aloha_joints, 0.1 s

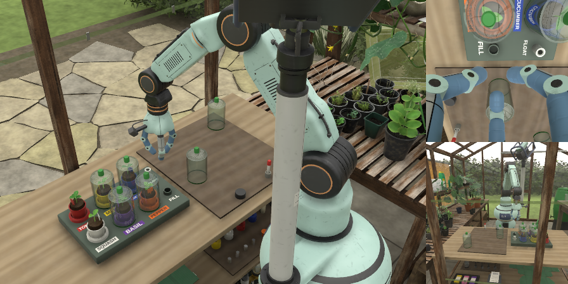R joints -14 29 103 0 44 44, 482 125 210, 0 2 -100, 86 -50 -1, 26, tips 0 -21 147, 18 11 146, -18 10 146. Torso joints 320. Base. Camera -423 753 1076, 58 -55 -60, -68 -73 1
[-0.242, 0.504, 1.796, 0.004, 0.767, 0.766, 0.19, 0.000, -0.021, 0.147, 0.018, 0.011, 0.146, -0.018, 0.010, 0.146, 0.320, 0.000, 0.000, 0.000]

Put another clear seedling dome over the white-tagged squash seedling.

[-0.147, 0.507, 1.825, 0.001, 0.738, 0.673, 0.19, 0.000, -0.021, 0.146, 0.018, 0.010, 0.147, -0.018, 0.011, 0.147, 0.320, 0.000, 0.000, 0.000]
